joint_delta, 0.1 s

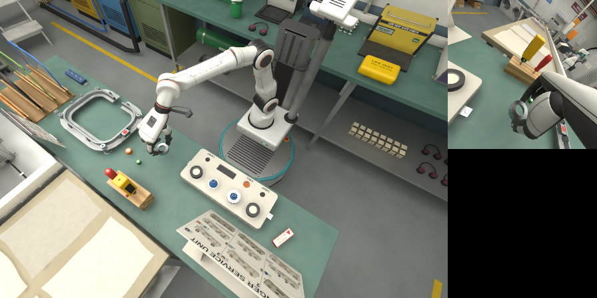R joints 25 11 83 -1 59 -42, 670 -213 89, 1 -2 -100, 100 -9 1, 30, tips 21 31 177, 22 100 178, 9 64 89, -14 60 80, -31 59 72. Torso joints 272. Base. Camera 902 294 926, -41 -28 -87, -58 81 1

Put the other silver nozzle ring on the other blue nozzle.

R458473518491510515485t501517497i502484497m500500500r500500500l501500500 B500500500
